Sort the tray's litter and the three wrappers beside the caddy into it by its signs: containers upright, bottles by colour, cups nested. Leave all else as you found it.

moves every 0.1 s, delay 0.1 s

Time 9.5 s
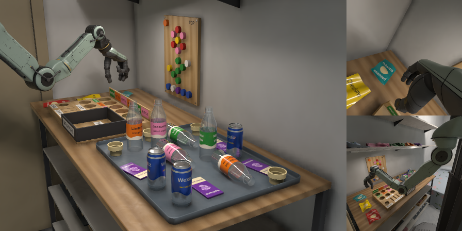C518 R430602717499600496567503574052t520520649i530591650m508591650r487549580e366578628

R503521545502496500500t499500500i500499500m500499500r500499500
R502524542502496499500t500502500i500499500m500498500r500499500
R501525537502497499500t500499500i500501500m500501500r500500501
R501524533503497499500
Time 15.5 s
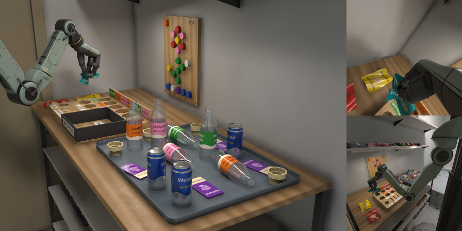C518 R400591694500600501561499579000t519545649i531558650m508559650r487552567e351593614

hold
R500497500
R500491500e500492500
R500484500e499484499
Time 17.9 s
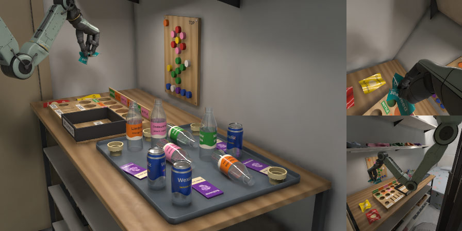C518 R403567685500600500559500581000t519545649i531558650m508559650r487552567e350567606

R514526454500496500500
R513526454500497501500
R513526455500497501500
R513526455499497500500
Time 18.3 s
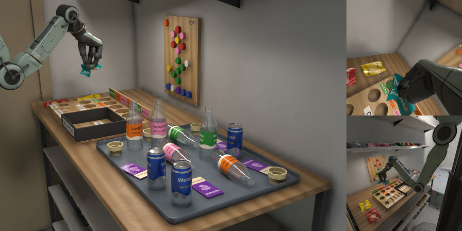C518 R409578664499600501554499584000t519545649i531558650m508559650r487552567e345572590

R514526454499497500500
R513526454499497500500
R513526454499497499500
R513527455499497499500
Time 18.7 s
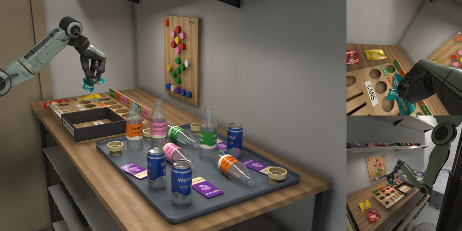C518 R416591641500600501549499587000t519545649i531558650m508559650r487552567e338575580

R513528455499497500500
R513529456499497500500
R513531457
R513533459500498499500
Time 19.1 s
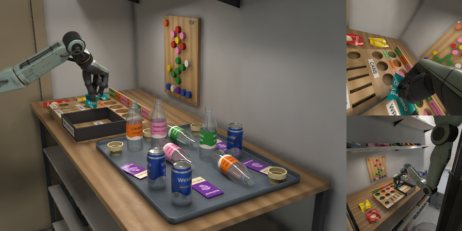C518 R421603624500600501546500589000t519545649i531558650m508559650r487552567e334575575

R513534462500498499500
R513535465499498500500
R512530473
R509522482
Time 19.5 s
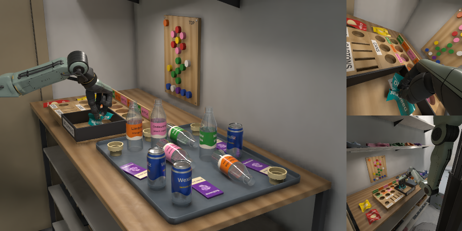C518 R428619608500600501544499590000t519545649i531558650m508559650r487552567e334575573

R504511491
hold
hold
hold
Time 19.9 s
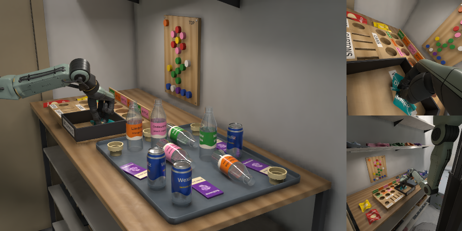C518 R428621606500600500544500590000t519545649i531558650m508559650r487552567e334575573

hold
Rt502516494i498494497m500494496r500499501
R501499500t501505497i500505501m500504499r500498504
R500498500t500490499i501517501m500517500r500497508
Rt500482500i500523501m500523501r500499507
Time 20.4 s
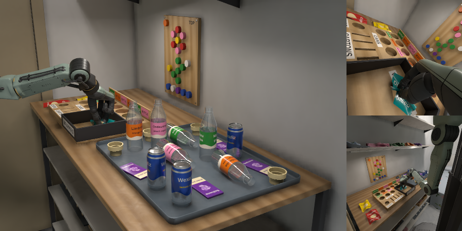C518 R428621606500600500544500590000t520546648i531561650m508561649r487551569e334575573

R500499500t500481501m500522500r500499507
Ri499512499m500512500r500499506
R500498500
R500498500
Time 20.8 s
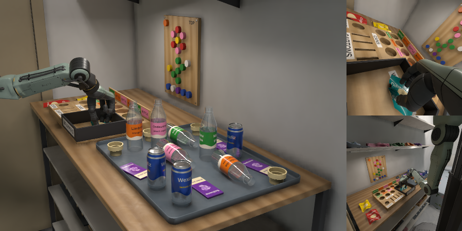C518 R428620606500600500544500590037t520528648i531583650m508585650r487549579e334575573

hold
hold
hold
R500493500
R500485500t500498500i500503500m500502500
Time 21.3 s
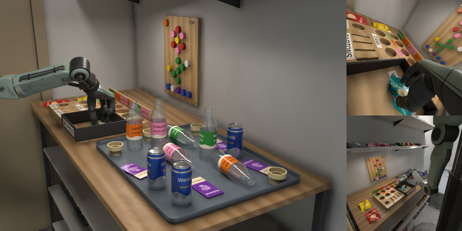C518 R428620606500600500544500590039t520527648i530584650m508585650r487548580e335575573

R500477499t500495500i500506500m500506500
R501472497500502500500t500491500i500509500m500509500
R503471488500509500500t500489500i500510500m500510500
R504474478499515501500t500490500i500510500m500509500
